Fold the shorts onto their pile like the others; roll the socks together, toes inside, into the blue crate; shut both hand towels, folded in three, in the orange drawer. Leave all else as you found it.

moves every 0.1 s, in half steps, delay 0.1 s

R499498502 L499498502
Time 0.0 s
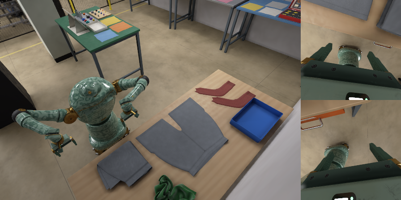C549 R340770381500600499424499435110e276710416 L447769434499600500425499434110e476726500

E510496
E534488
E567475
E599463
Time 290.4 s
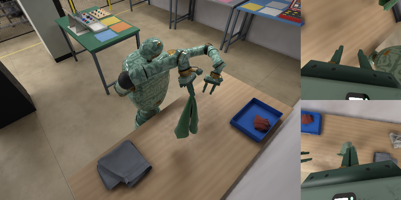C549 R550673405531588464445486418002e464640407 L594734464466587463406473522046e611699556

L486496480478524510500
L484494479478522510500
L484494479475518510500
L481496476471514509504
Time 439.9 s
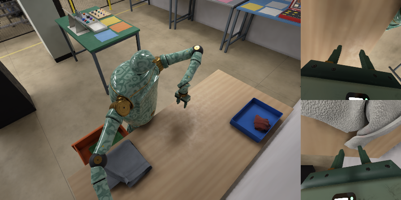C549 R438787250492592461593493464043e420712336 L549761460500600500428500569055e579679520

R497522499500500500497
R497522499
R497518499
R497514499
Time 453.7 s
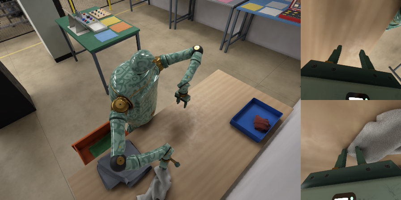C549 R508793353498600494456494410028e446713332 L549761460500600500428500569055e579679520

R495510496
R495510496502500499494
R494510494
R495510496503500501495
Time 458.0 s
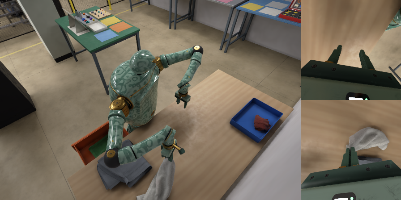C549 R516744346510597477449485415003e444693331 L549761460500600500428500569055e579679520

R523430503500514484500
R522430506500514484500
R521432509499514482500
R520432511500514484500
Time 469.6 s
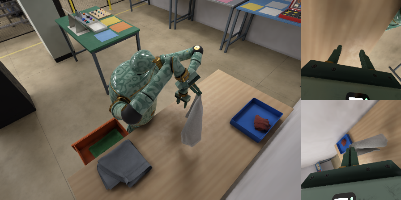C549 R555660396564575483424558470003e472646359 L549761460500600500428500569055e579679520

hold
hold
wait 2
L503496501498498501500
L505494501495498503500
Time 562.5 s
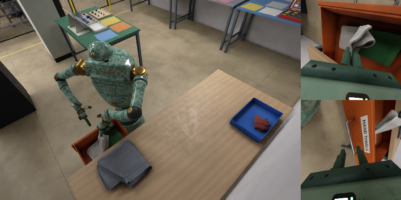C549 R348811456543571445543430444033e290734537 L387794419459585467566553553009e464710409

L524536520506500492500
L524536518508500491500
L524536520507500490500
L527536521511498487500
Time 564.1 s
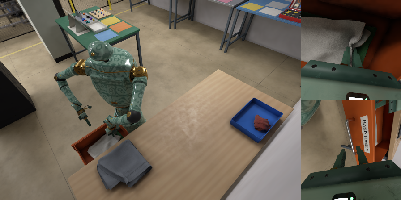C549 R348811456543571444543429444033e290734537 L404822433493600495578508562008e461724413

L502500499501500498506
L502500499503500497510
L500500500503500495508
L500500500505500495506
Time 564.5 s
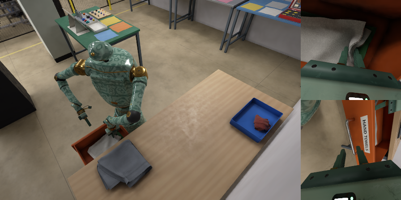C549 R348811456543571445543429444033e290734537 L404822433495600496578507562018e461724413

L503500503506500492500
L508502506507500490500
L513502511509500487500
L519500515511500487500
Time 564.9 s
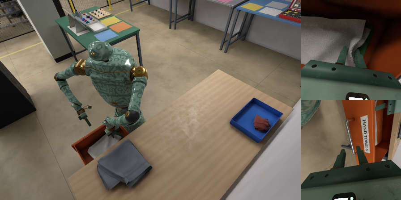C549 R348811456543571445543430444033e290734537 L405823434500600500578500562024e458724414

L524498518509500489500
L526498519507500490500
L521496517506500492500
L514490513505500495505
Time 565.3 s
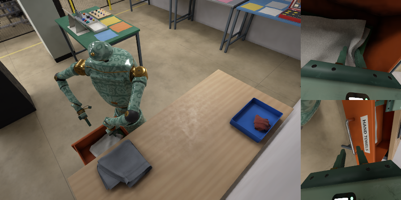C549 R348811456543571445543429444033e290734537 L409822437509599507578489562024e458723414

L508476506502500499500
L502460501499500502508
L499448498497500503500
L498444501497500503500
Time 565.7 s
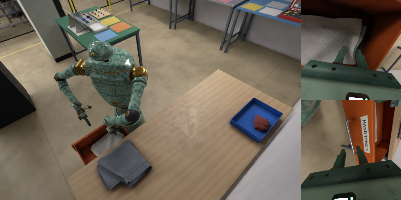C549 R348811456544571444543429444033e290734537 L411817439510599508578487562032e459719412

L498452501
L500464500499500502500
L500480500
hold
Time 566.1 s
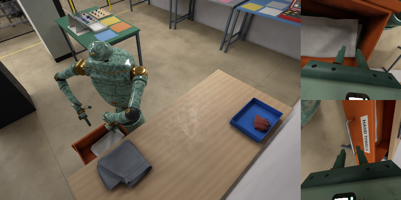C549 R348811456544571444543429444033e290734537 L411807438508600506578490562032e461712410

hold
hold
L502484501500498500505
L502466501498496501512
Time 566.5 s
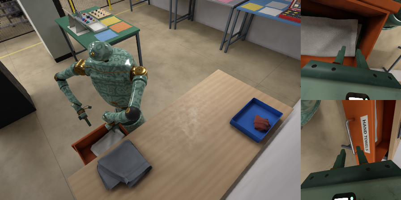C549 R348811456543571445543429444033e290734537 L411806438508600506578490562032e461711410

L506444500497492503500
L508430500497490503509
L513420496497488503500
L517416495497488503509
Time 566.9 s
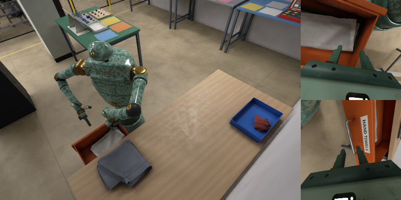C549 R348811456544571444543429444033e290734537 L412793438505600504574493567053e464703408

L521426494495486504500
L524438491495484504510
L533448484497482503500
L540454480496480501509
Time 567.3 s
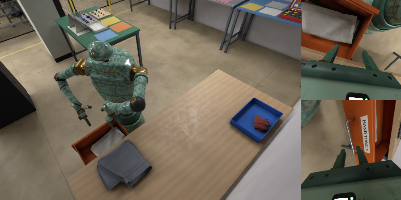C549 R348811456544571444543429444033e290734537 L417778436502600501566498575072e472689408

L549458474496478501500
L555460466496478501509
L565464457496478501500
L571468450496478501509
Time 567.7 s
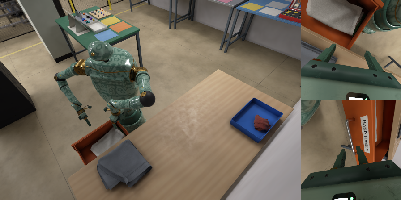C549 R348811456544571444543429444033e290734537 L428769430500600498553502585090e487681411

L580472446496478499500
L583476441494478500507e609512546
L581484441494480502500
L574492446496484499504e582526545
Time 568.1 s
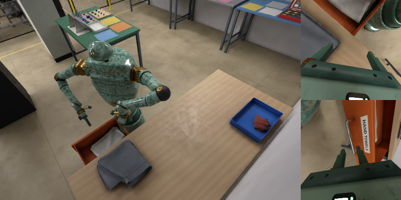C549 R348811456544571444543429444033e290734537 L445763418499600495539505592106e510680419

L558496456498488499500e556522536
L542498471498490499500
L522498483
hold
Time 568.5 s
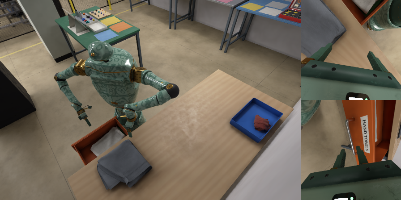C549 R348811456543571445543430444033e289734537 L456762410499600493530507595110e524685428

hold
hold
hold
R503502497
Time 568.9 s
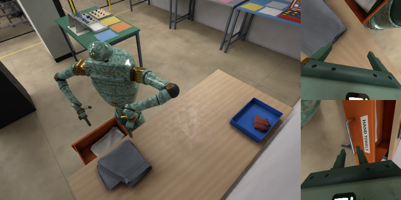C549 R348811456543571445543430444033e289734537 L456762409499600493530507595110e524685428

R506508492
R509512489
R511516488
R514520484
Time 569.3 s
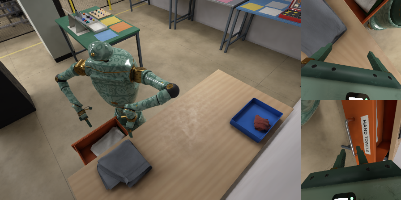C549 R350813454543571445543430444033e291736536 L456762409500600493530507595110e524685428

R515522481500500500497
R515522481
R515522481
R514520484
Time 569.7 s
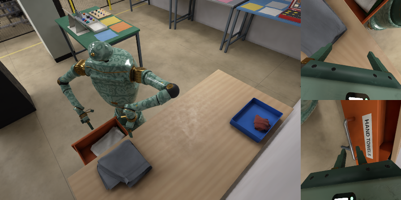C549 R353818450544571445543429444030e294742533 L456762409500600493530507595110e524685428

R513518486
R509514489
R506508492
R503504495
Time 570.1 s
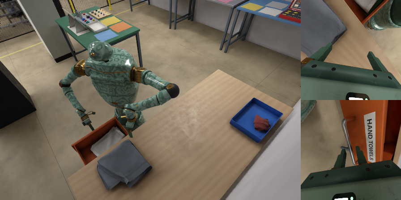C549 R355821447544571445543429444030e297747530 L456762409500600493530507595110e524685428

hold
hold
hold
R501498502498500501485
hold
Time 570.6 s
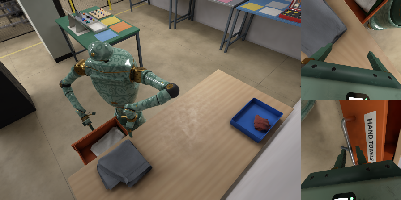C549 R355822446543571444543429444030e297748530 L456762409500600493530507595110e524685428

R500498500500500500500
R500500500
R500500500500500500485
hold
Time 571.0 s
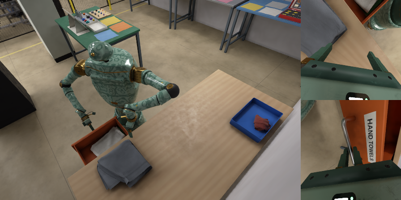C549 R355822446543571444543429444011e297748530 L456762409500600493530507595110e524685428

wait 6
R505500495
R511500487
R520500476
R528500467
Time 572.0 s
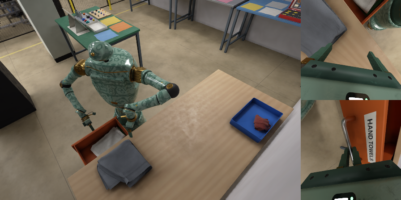C549 R356822445543571444544430444012e298748529 L456762409500600493530507595110e524685428

R534498459
R537498454
R539498454e533534470
R539498454e535532471
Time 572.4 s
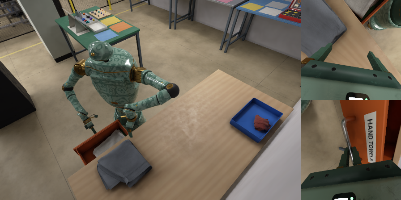C549 R363822437543571445544430444012e302754524 L456762409500600493530507595110e524685428

R539498454
R538498452
R538498452
R539496454
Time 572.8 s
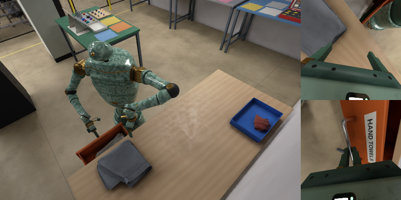C549 R370822428543572445544430444012e309760517 L456762409500600493530507595110e524684428

R537496454
R539496454498500499500
R538496452
R538496452
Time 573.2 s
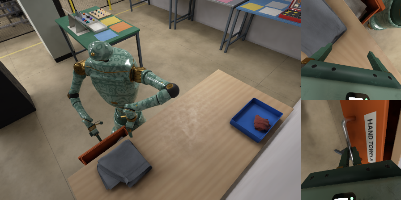C549 R377822419543572445544430443012e315763508 L456762409500600493530507595110e524684428

R536496452
R537496454
R537496454
R537494454
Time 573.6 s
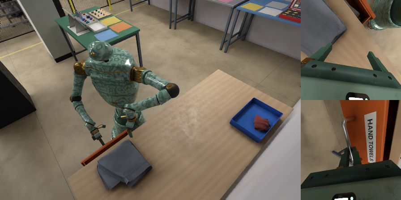C549 R385822410543572445544430443012e322765500 L456762409500600493530507595110e524684428

R533494457
R529494463
R523494471
R517494479
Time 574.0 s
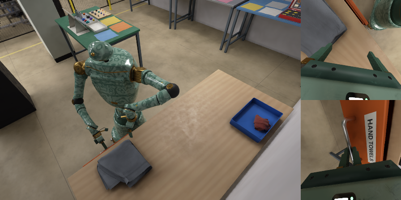C549 R391822402543572445544430443012e329766492 L456762409500600493530507595110e524684428

R511494487
hold
R503494495
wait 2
R504494493
R505494490
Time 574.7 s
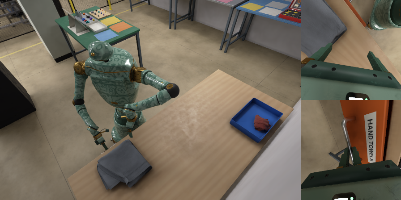C549 R392822400543572445544430443012e331766490 L456762409500600493530507595110e524684428

R507494488e514504498
R510494485e515504496
R512494484
R512494482
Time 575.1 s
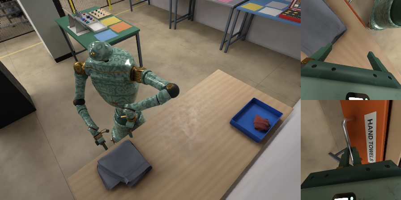C549 R393822399543572445544430443012e333766489 L456762409500600493530507595110e524685428

R512494484
R510494485
R509494487
R507494488
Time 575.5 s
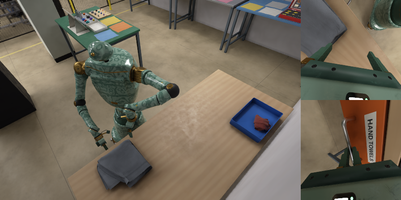C549 R395822397543572445544430443012e335766487 L456762409500600493530507595110e524685428

hold
hold
R507494488498500499504
R505494490498500499510
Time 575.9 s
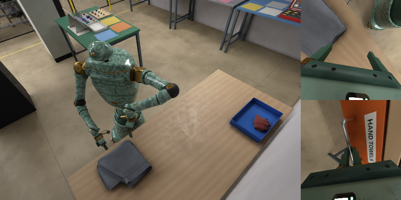C549 R395822397543572445544430443012e335766486 L456762409500600493530507595110e524685428

R504496491496500499507
R500500500498502499508
R499496502
R498498507500500500500
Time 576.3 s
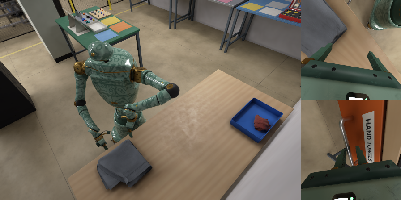C549 R396821396543571444543429444030e336766486 L457762409500600493530507595110e524685428

R496498507
R495494505500500500503
R492488509
R489482513
